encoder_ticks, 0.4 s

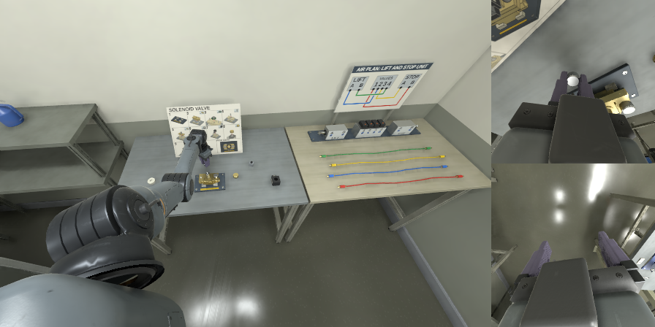R joints -30 98 12 120 -71 -3 122, 331 -456 262, 0 0 -100, 0 -100 0, 94. L joints 13 34 64 43 -10 -79 -32, 253 779 52, 0 0 -100, 45 -89 0, 24. Torso joints 631. Base. Head 66 52. Camera 191 69 898, 25 57 -78, 91 -41 0
1703,3159,2188,3413,1241,2011,3440,94,2199,2433,2773,2541,1931,1149,1687,24,631,0,0,2048,2798,2636

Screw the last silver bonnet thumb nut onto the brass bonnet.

1702,3160,2189,3413,1242,2012,3440,94,2126,2254,2885,2917,1871,958,1680,14,631,0,0,2048,2798,2636
